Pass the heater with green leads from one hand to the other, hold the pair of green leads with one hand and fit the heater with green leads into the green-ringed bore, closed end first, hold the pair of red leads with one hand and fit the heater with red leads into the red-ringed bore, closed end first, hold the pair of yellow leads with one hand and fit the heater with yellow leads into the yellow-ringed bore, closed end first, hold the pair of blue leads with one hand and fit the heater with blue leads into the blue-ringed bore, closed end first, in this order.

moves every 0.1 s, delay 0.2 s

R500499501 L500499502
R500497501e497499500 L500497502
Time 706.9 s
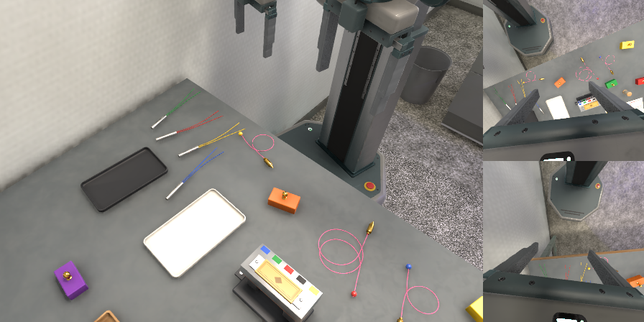C550 R506657488500600500554500416128e499509515 L545610383500600500554500416128e628526381

R500491501e498493500 L500491502e498492499
R501483502e498484500 L501482501e499483499
R501473502e496476503 L501472501e499476500
R501465502e493471509 L501464502e499470501
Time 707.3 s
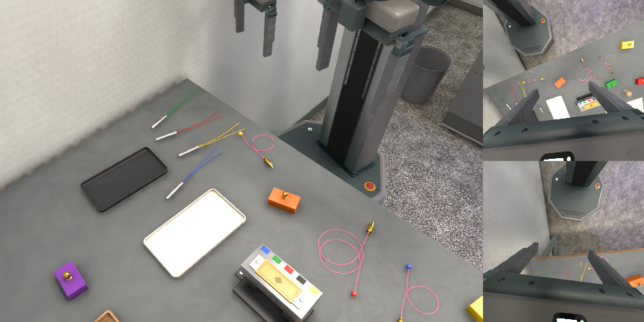C550 R506655488500600500554500416128e499508515 L545609383500600500554500416128e628525381

R500466502e494470506 L500465502e499470500
R500467502e495471504 L500466502e498470500
R500470501e496472501 L500469502e498471499
R501470501e497472501 L501469501e498471500
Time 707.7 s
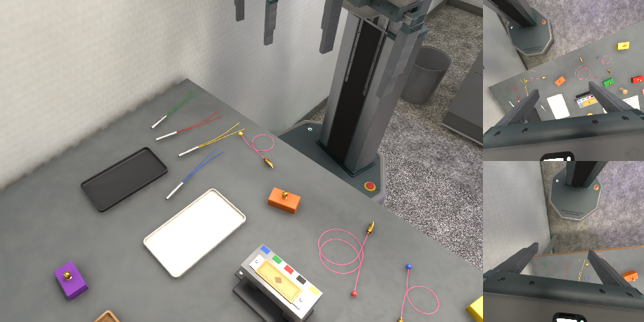C550 R506646488500600500554500416128e498500517 L545599383500600500554500416128e629517382

R501471501e497473499 L501471501e498472499
R501473502e500473496 L501472502e498472499
R500479502e502476490 L501478502e497475497
R500487502 L500486502
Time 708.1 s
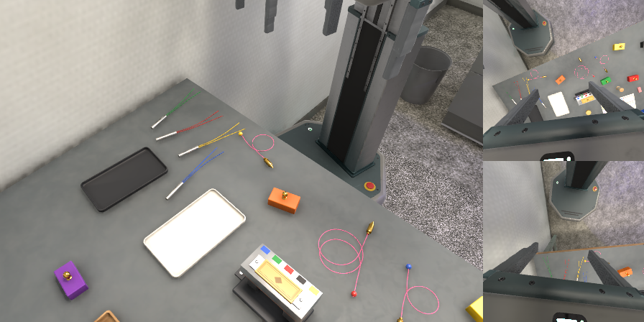C550 R506636488500600500554500416128e498489517 L545589383500600500554500416128e629506382

hold
hold
hold
hold
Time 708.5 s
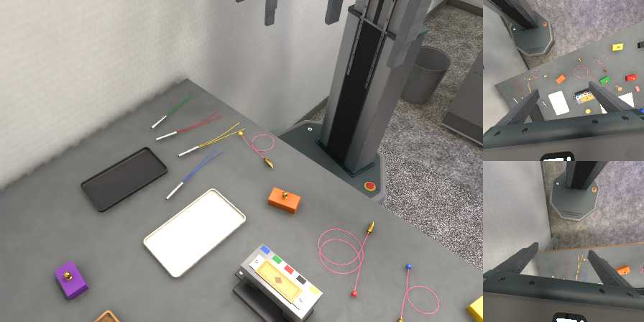C550 R506633488500600500554500416128e499485515 L545586383500600500554500416128e628502381

hold
hold
R501499501
L501499501
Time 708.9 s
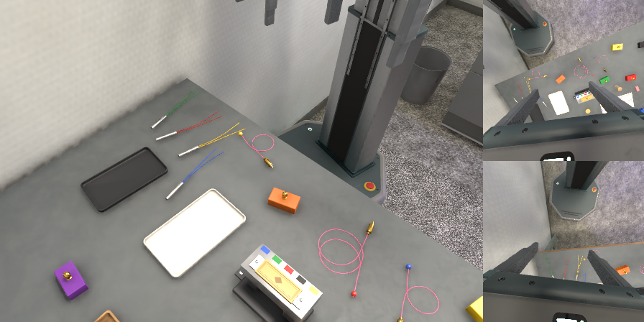C550 R506633488500600500554500416128e499485515 L545586383500600500554500416128e628502381

L503499499500499501500
L505500497500497501500
L508500494500495502500
L511501491501493502500
L514502488501491502500
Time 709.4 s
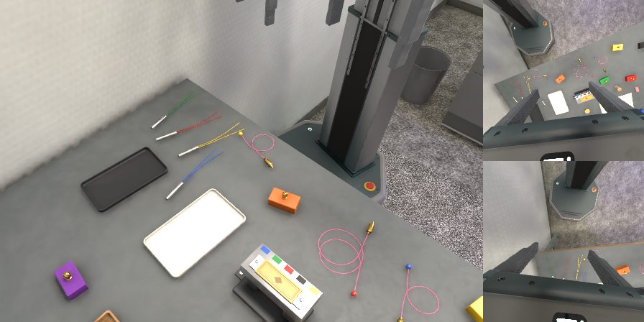C550 R506633488500600500554500416128e499485515 L546586382499600500556501417128e630503381

L517505486502490503500
L519506484502488503500
L521509483503487504500
L522512483504486504500
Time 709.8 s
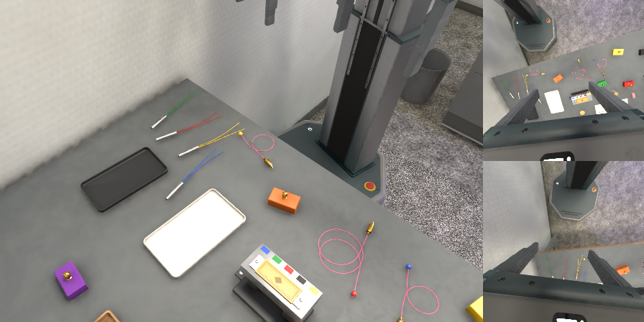C550 R506633488500600500554500416128e499485515 L551588378496600502564504423128e638508379

L523515483505485504500
L523519484506484504500
L522523485506483504500e533545489
L520528488507483505500
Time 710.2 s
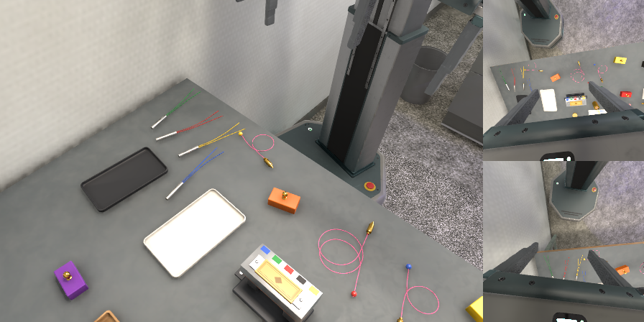C550 R506632488500600500554500416128e499485515 L557592372491599506573510433128e645515378

L517532491508483505500
L514536495510484504500e524559488
L509539499511485504500e519562488
L503542504511486503500e513567487
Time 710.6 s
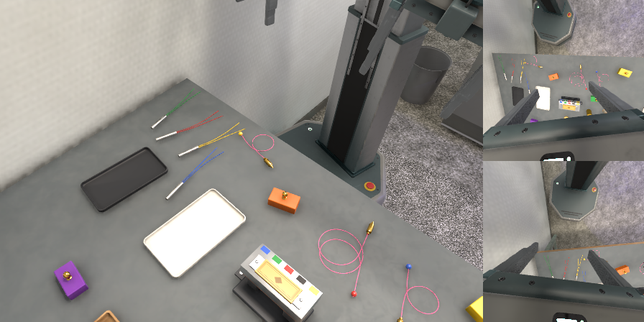C550 R506632488500600500554500416128e499485515 L563602368483598513585521451128e658534374

L496544508512487503500e508570487
L490545513512489502500e499572486
L484545517512491502500e492572485
Re498502499 L478543520511493501500e484574486
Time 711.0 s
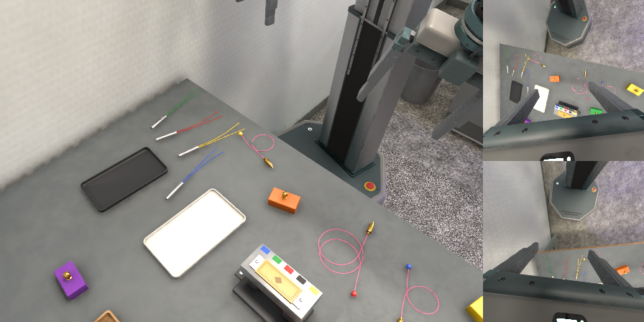C550 R506632488500600500554500416128e499485515 L563615369477595522590529467128e662555370

L472539523510496501500e474575486
L466534525508499500500e467572486
L461530526506502500500e456566486
L457525528505503500500e449562488
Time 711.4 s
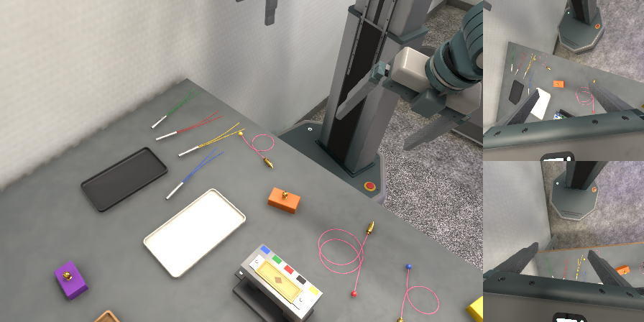C550 R506632488500600500554500416128e499485515 L556628375475591532591534476128e656577366

L453521530503505499500e442554488
L450516532502506499500e436548490
L448512533500507498500e431540491
L447507535498508498500e428530492
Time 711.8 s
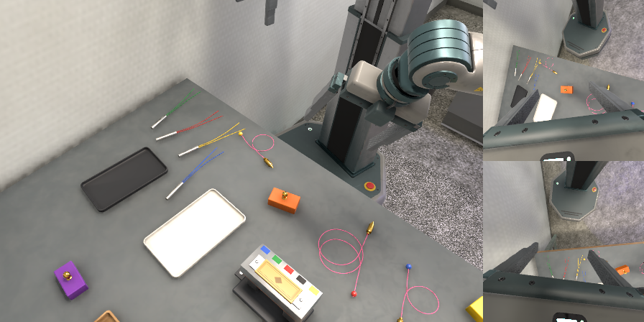C550 R506632488500600500554500416128e499485515 L542636383477590537590534474128e640595362

L448503535496508498500e426522494
L449498536494508499500e426516497
L450495535493508499500e426510499
L452492535492508499500e427504501
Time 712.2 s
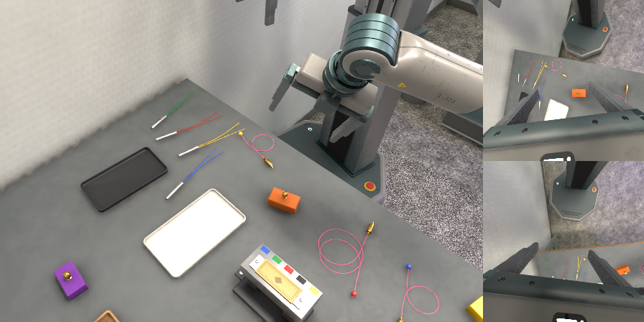C550 R506633488500600500554500416128e499485515 L526638393483591537589531465128e617603360

L455489533491508499500e429498503
L458487532491508499500e432494505
L462486530490508500500e436490507
L465486529490507500500e441488508
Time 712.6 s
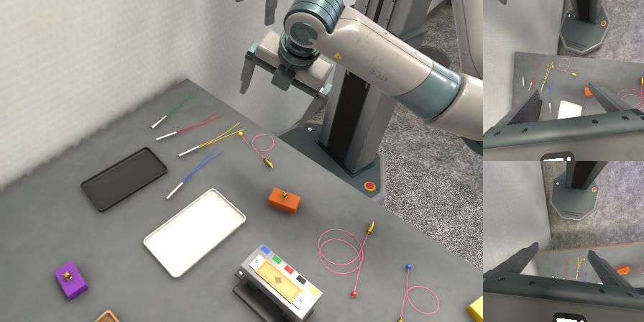C550 R506632488500600500554500416128e499484515 L511636403487595530586526455128e595603360

L469485526489506500500e445485509
L472485524490505500500e449483510
L475485521490505501500e456484510
L479487519491504501500e463485509
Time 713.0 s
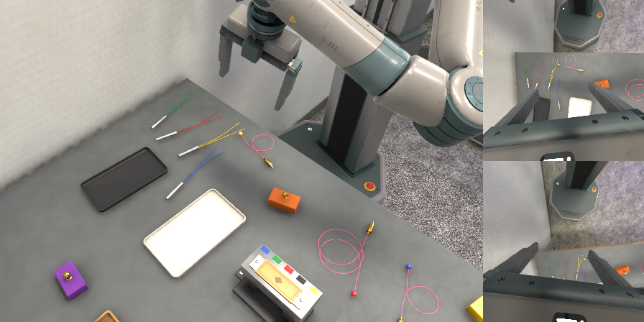C550 R506632488500600500554500416128e499484515 L501632411489597520582520447128e578599363

L482488516492504501500e469486508
L486490514493503501500
L489491511495502501500
L492493508496501500500
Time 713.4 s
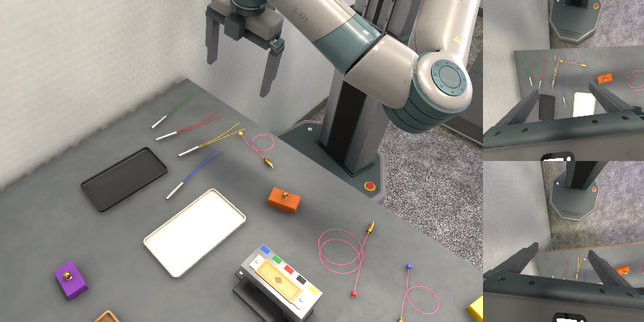C550 R506632488500600500554500416128e499484515 L495628416489599512580516442128e567595365

L495495506497501500500
hold
hold
hold
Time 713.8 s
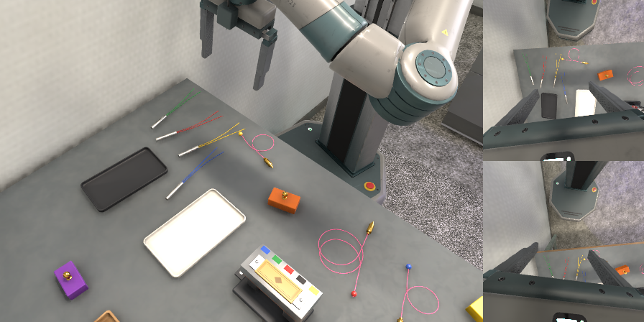C550 R506632488500600500554500416128e499484515 L492627418489599508579514440128e563593367

hold
hold
hold
L501498503
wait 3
L500498502
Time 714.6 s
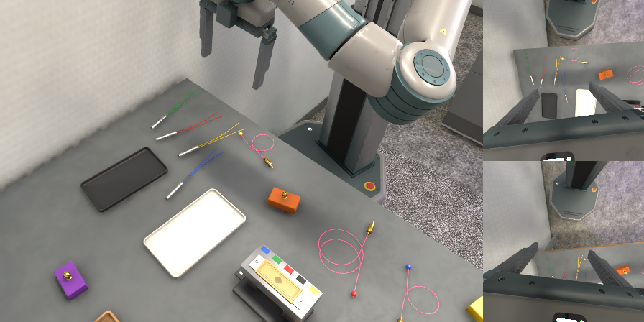C550 R506632488500600500554500416128e499484515 L493626418489599508579514440128e563593367

B500502500
B500509499
B501518498
B501527496
L503500497 B501535495
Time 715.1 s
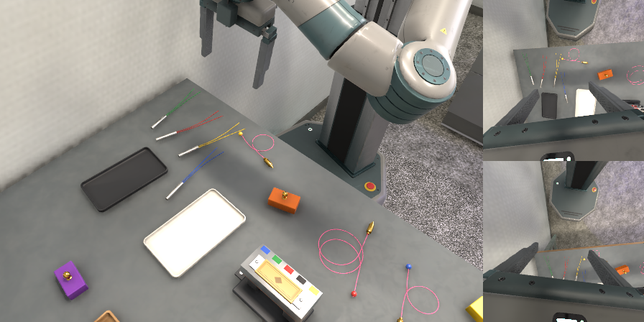C550 R507633487500600500554500416128e501484512 L493626417489599508579513440128e564592364

B501544494
B502551494
B502557493
B502561492
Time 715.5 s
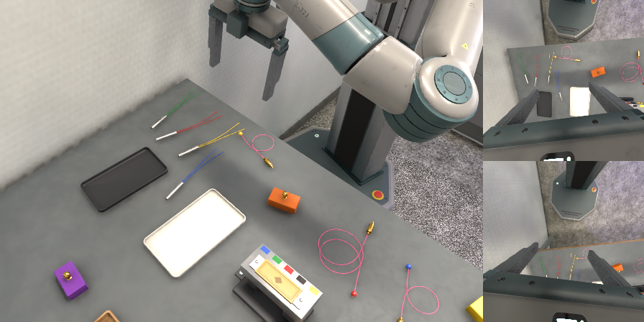C550 R515633474500600500553500415128e509484498 L500626405489599508578513439128e570592349

B502565491
B503568491
B503570491
B503571491
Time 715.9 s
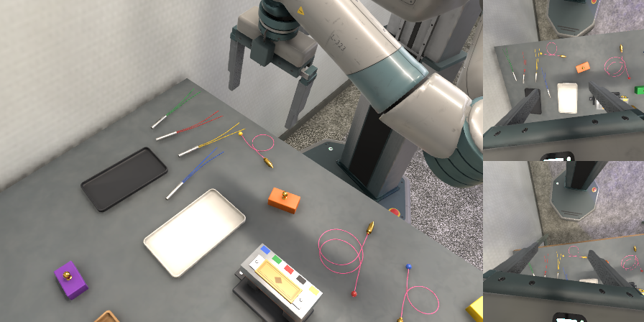C550 R527632454500600500551500414128e522484477 L510626384490599509576514437128e579592327

B502570491
B502568492
B502565492
B503560492
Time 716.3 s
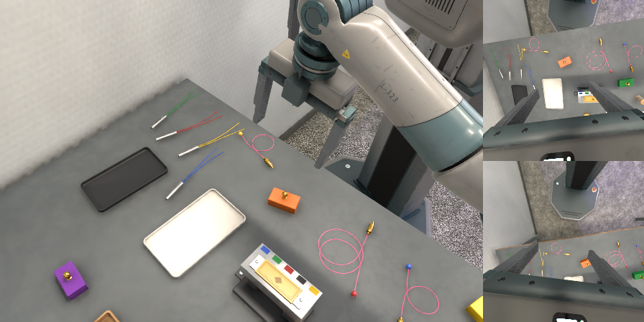C550 R540633429500600500548500413128e536485454 L522626361490599509575514435128e589593302

L500499503500500500500 B502554493
B502548494
B501541495
B501533496
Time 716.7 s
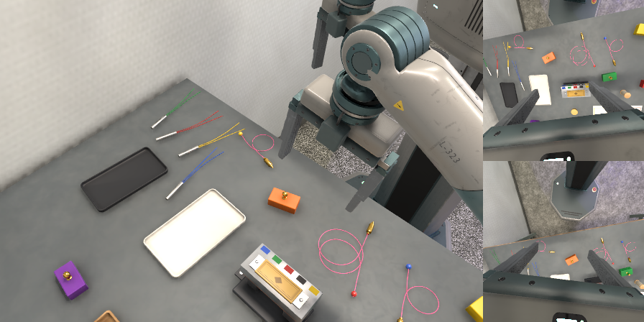C550 R549632411500600500547500412128e544484439 L530626343490599509573514433128e595592286

B501525497
B501516498
hold
hold
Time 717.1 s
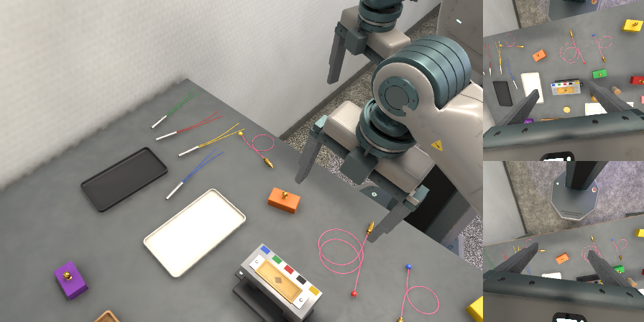C550 R556632399500600500546500411128e551484426 L535626331490599510572514433128e599593272

hold
hold
hold
hold
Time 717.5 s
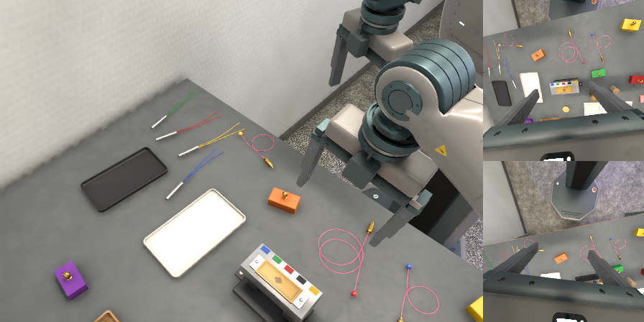C550 R556632399500600500545500411128e551484426 L535626331490599509572514432128e600593272

hold
hold
hold
R497501503500502500500e490504504 L499502506e498499501
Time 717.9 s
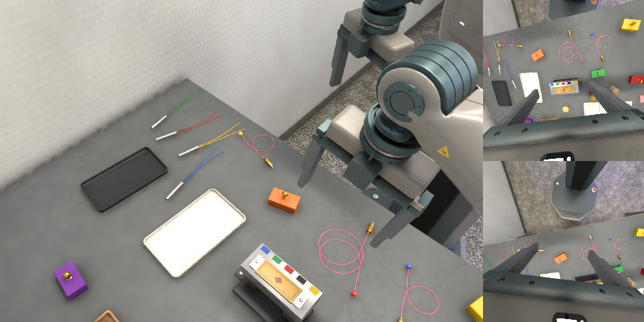C550 R556632398500600500546500411128e551484426 L536626330490599510572514432128e600593272

R494502504500504500493e481507508 L496507510500500500460e496497502
R486505507500509500500e464514519 L491517519500500500460e491493504
R478508510500514500491e450521528 L486525527500500500460e485497509
R469512514500519500500e438529539 L483531533500500500460e480505515
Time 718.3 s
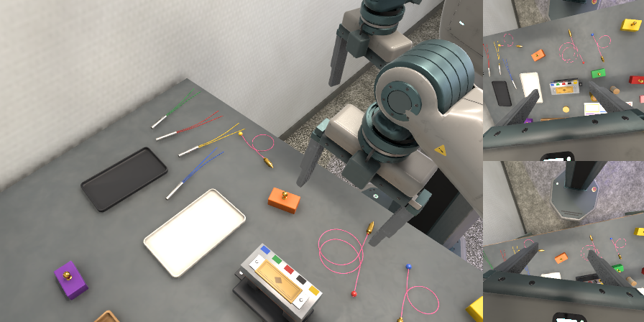C550 R555633399500600500543500410121e548486428 L535627332490599510572514432110e599592273

R463515516500523500493e434534546 L483532534500500500460
R460516517500525501500e435539551 L487526529500501501474
R459516518500526501492e441541553 L491518521
R459516518500526501500e448541553 L496510512500500501500
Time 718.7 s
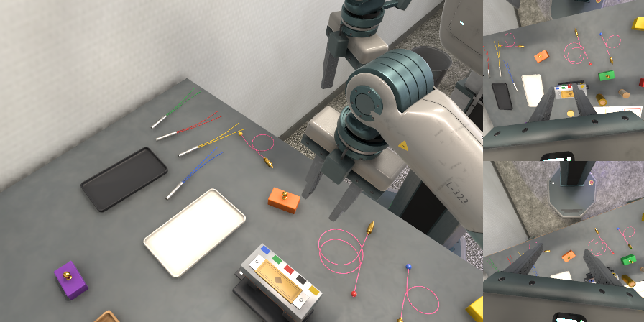C550 R546636402501600501525500403106e529495440 L530637341490599509572513432032e593594277

R459516518500526501492e455540551
R459517518500526501500e462539548
R458517517500526501492e467539547
R458517517500526501500e470542548
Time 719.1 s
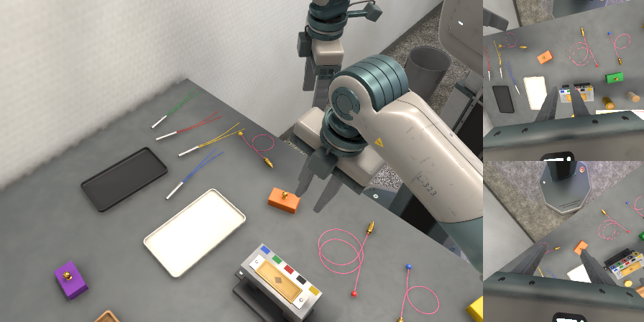C550 R533642407501600500498500400090e514507457 L528640345490599509572514432030e591595279

R458516517500526501493e472545551 L501499501
R458516518500526500500e475548552
R458516518500526500492e478550551
R458516518500526500500e482552549
